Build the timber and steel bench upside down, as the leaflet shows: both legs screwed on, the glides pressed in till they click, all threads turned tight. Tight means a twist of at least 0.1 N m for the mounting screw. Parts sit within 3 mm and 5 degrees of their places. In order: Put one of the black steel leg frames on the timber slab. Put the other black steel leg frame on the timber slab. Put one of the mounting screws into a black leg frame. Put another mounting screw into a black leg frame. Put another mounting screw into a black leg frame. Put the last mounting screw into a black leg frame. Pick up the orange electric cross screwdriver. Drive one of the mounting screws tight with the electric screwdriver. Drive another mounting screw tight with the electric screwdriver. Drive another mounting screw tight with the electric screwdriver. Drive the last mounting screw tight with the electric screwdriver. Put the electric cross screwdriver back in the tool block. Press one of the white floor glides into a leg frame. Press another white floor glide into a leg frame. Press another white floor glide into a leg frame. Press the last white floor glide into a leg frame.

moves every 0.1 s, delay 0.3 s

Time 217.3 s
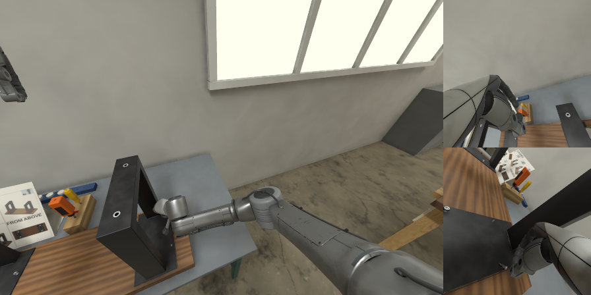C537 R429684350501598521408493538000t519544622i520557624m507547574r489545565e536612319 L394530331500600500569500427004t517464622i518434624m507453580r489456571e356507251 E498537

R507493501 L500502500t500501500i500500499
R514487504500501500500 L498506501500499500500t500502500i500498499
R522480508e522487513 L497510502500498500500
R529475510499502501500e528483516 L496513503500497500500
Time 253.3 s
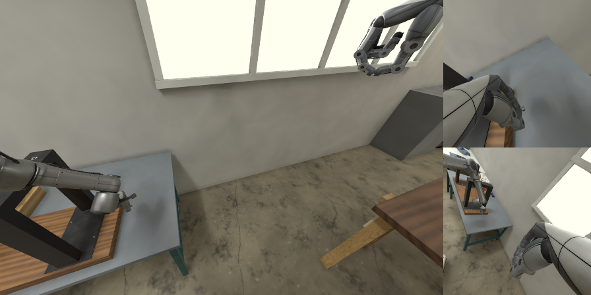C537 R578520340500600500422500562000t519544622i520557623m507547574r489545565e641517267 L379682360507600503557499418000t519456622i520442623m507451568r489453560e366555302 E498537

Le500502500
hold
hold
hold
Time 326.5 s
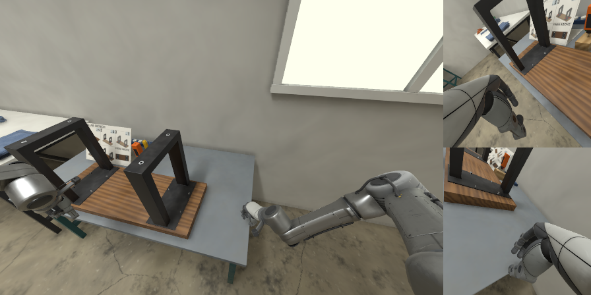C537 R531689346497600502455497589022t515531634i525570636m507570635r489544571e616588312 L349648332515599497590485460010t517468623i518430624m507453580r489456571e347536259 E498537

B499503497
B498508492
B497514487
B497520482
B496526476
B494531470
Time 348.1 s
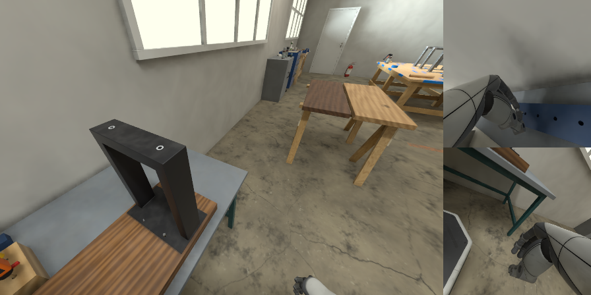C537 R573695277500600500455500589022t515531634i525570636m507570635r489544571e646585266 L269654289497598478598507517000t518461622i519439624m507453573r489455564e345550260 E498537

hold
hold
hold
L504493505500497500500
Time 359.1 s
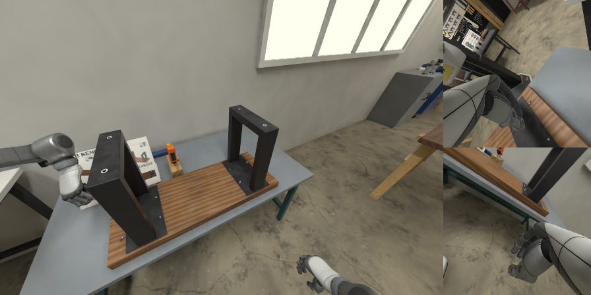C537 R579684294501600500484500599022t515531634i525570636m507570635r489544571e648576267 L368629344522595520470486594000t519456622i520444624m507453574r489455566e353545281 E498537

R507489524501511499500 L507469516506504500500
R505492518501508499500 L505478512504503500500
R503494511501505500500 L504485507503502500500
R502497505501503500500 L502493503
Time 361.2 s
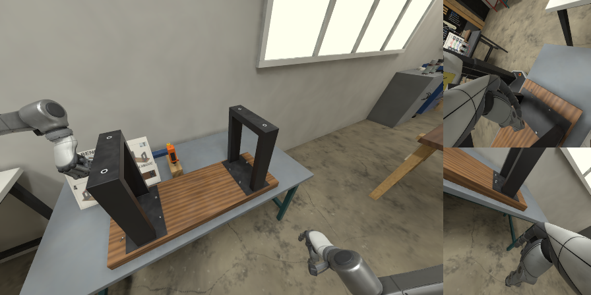C537 R583677309502600501509499600058t510501636i521604637m506546598r489544571e647572271 L371609355524592531480473594000t519456622i520444624m507453574r489455566e354538282 E498537

Li500501499
Rm500500499 Lt500501501i500498501m500500501
Lt497512508i498482510m499500516
Lt494531514i500463514m498487542r500501502
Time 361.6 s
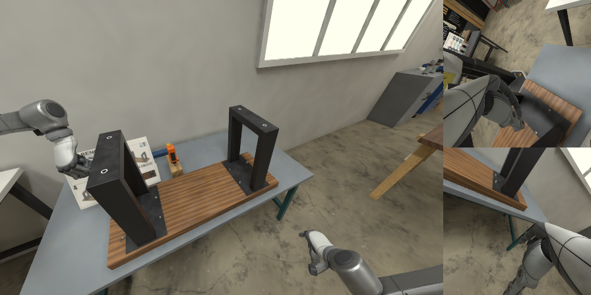C537 R583677309502600501509499600072t509490633i516610635m507547580r489544571e647572271 L371610355524592531480473594000t519456622i520443624m507453574r489455566e354538282 E498537

Lt492546510i503451508m499455556r500501504
Lt493540503i505465501m499443543r500501505
Li506481497m502455518
Lt499510498m502478502r500500502
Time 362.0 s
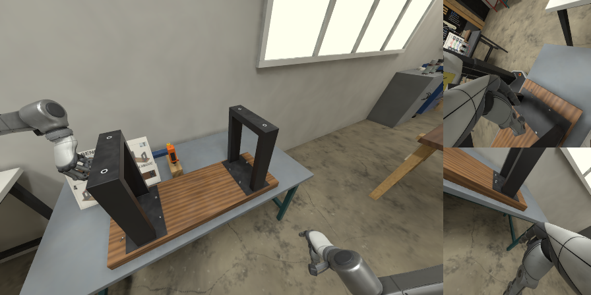C537 R583677309502600501509499600072t509490633i516610635m507547580r489544571e647572271 L371610355524592531480473594045t513485636i520406638m505440617r489456568e354538282 E498537

Lt499505499m501487500
hold
Li500499500
B499502500
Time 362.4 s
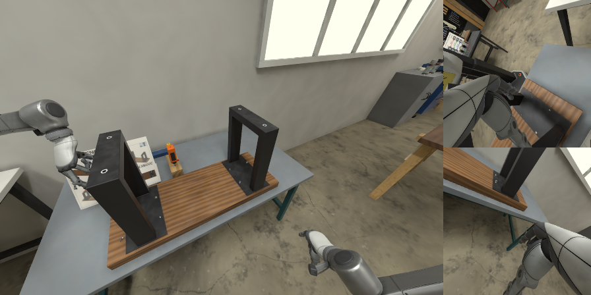C537 R583677309502600501509499600072t509490633i516610635m507547580r489544571e647572271 L371610355524592531480473594103t509509633i526388635m507393635r489456571e354538282 E498537

B498506501
B496512502
B495518502
B493523503
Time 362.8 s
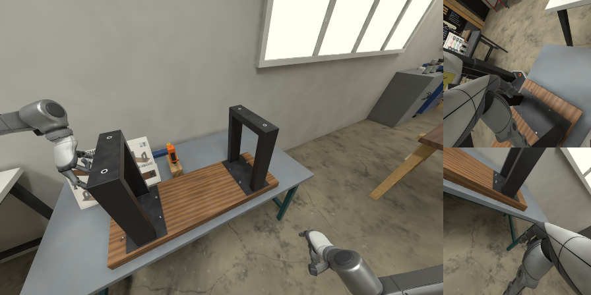C537 R582677309502600501509499600072t509490633i516610635m507547580r489544571e647572271 L371609355524592531480473594104t509511633i526387635m506388636r489456571e354538282 E498537

B491529504
B489534505
Li500501500 B487539505
B486544506
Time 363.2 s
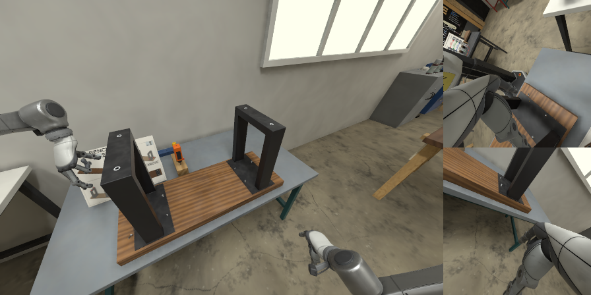C537 R583677309502600501509499600072t509490633i516610635m507547580r489544571e647572271 L371609355524592531480473594104t509511633i526387635m506388636r489456571e354538282 E498537

B484549507
B483553507
B482556507
B481560508
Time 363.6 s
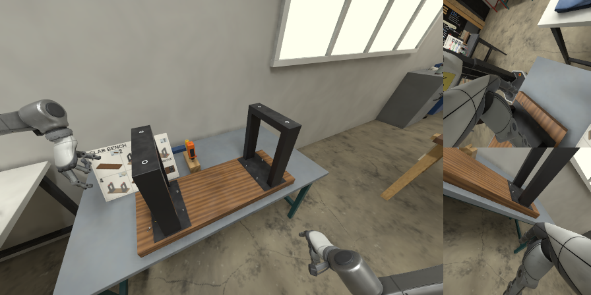C537 R583677309502600501509499600072t509490633i516610635m507547580r489544571e647572271 L371609355524592531480473594104t509511633i526388635m506388636r489456571e354538282 E498537

B480563509
B479565509
B478567509
B477569510
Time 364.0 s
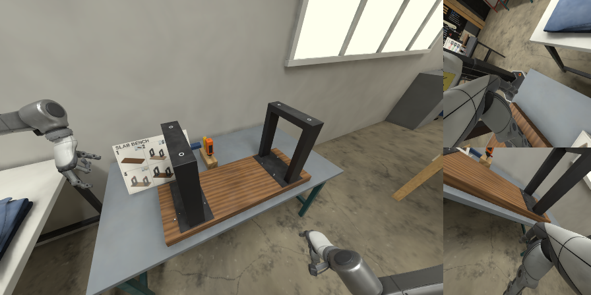C537 R583677309502600501509499600072t509490633i516610635m507547580r489544571e647572271 L371609355524592531480473594104t509511633i526388635m506388636r489456571e354538282 E498537

B477570510
B477571510
B477571510
B477572509
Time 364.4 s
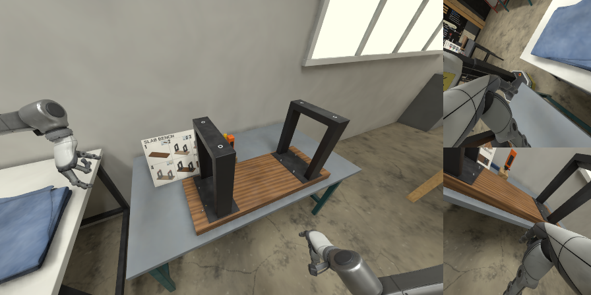C537 R583677309502600501509499600072t509490633i516610635m507547580r489544571e647572271 L371609355524592531480473594104t509511633i526388635m506388636r489456571e354538282 E498537

B477571509
B477570510
B478567510
B479565509
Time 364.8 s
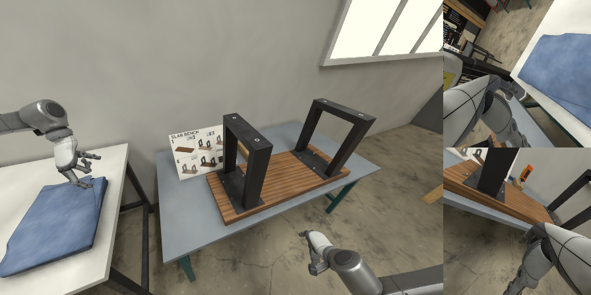C537 R583677309502600501509499600072t509490633i516610635m507547580r489544571e647572271 L371610355524592531480473594104t509511633i526388635m506388636r489456571e354538282 E498537

B480563508
B480561508
B481557508
B483553507
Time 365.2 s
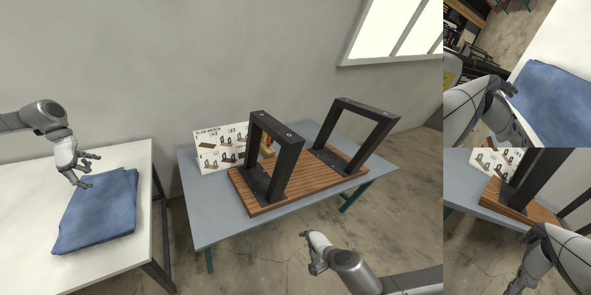C537 R583677309502600501509499600072t509490633i516610635m507547580r489544571e647572271 L371610355524592531480473594104t509511633i526388635m506388636r489456571e354538283 E498537

B485549507
B486544506
B487539505
B488535505
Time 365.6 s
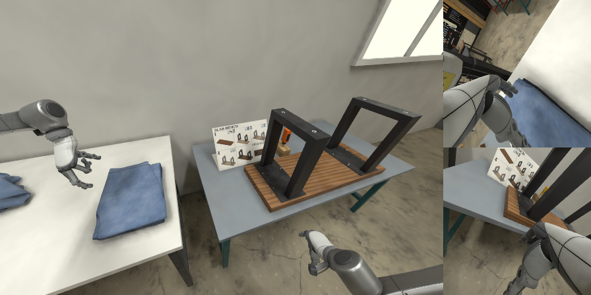C537 R583676309502600501509499600072t509490633i516610635m507547580r489544571e648572271 L371610355524592531480473594104t509511633i526388635m506388636r489456571e355538283 E498537

B490530504
B492525503
B494519503
B496513502
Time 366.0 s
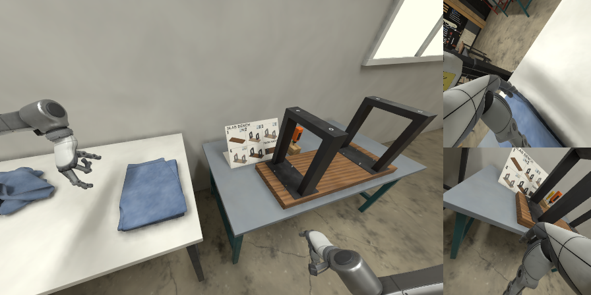C537 R583677309502600501509499600072t509490633i516610635m507547580r489544571e648572271 L371610355524592531480473594104t509511633i526388635m506388636r489456571e355538283 E498537

B498507501
hold
hold
hold
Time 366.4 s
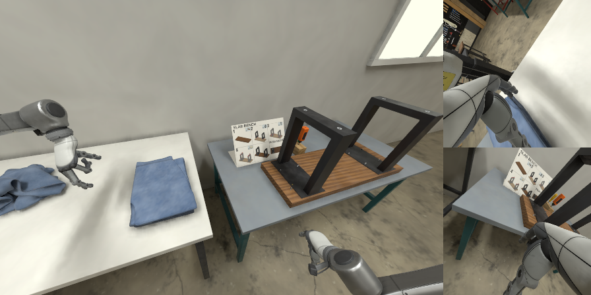C537 R583677309502600501509499600072t509490633i516610635m507547580r489544571e648572271 L371610355524592531480473594104t509511633i526388635m506388636r489456571e355538283 E498537

hold
hold
R502496506500503500500t501505501i500497501 L507499501501500500500t501494501i500506501m500502500
R505493514500507500500t501508501i500494501 L516498504502501500500t501490501i500509501m500506500
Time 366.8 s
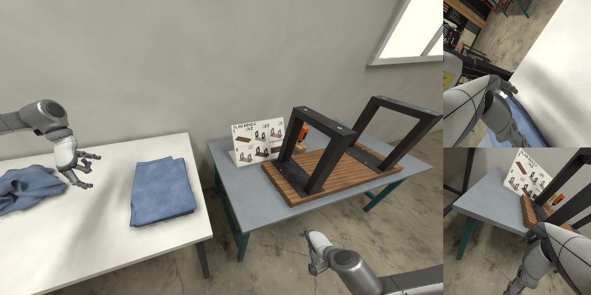C537 R583677309502600501509499600072t509490633i516610635m507547580r489544571e647572271 L371609355524592531480473594104t509511633i526388635m506388636r489456571e354538282 E498537

R508490522501511500500t502511500i500491500 L525497507503502501500t502488501i500511501m500509500
R510487529501514499500t502510500i500490500 L532497509503502501500t502489500i500511500m500511500
R511485534500516499500t502509499i500491499 L537498510504502501500t502490500i500510500m500511500
R510483538501518499500t502509496i500490496e492495521 L540498511505502501500t502490500i500510500m500511500
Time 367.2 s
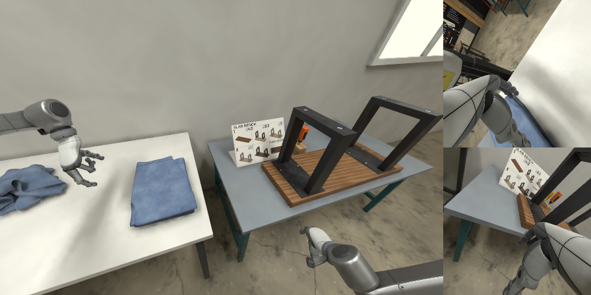C537 R585674315502600501518498598061t510498634i516603636m507547580r489544571e647571272 L377609357524591533482470594089t510501634i526397636m506394636r489456571e355538284 E498537

R509483538501519498500t503510492i500490492e492494524 L542497510505502501500t502489500i500510500m500511500
R509485538501519498500t503510490i500490490e490498524 L543496509506503500500t502489500i500510499m500511499
R508486538501519498500t502510492i500491492e489501524 L543497507506503500500t502490500i500511499m500511499
R506487537501519498500t502510496i500491496e487502526 L542497506506503501500t501491500i500511500m500511500
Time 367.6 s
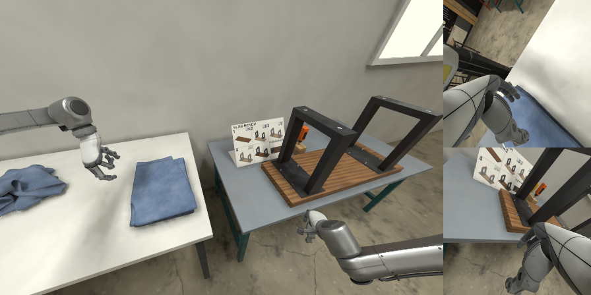C537 R589668330503600501543498590040t513512630i517589632m507547580r489544571e645568279 L394608362523589538485464592063t512488634i526410636m506408636r489456571e358537288 E498537

R505489536501518499500t502508499i501490499e485502527 L542497505507503501500t501491500i500511500m500511500
R504490536501518499500i501490500 L542497505507503501500t501491500i500511500m500511500
R504491534501519498500i501490500 L541497504507503501500t501491500i500505500m500510500
R503492532501519498500t501503500i501494500 L541497504507504501500t500498500i500504500m500505500e514496517
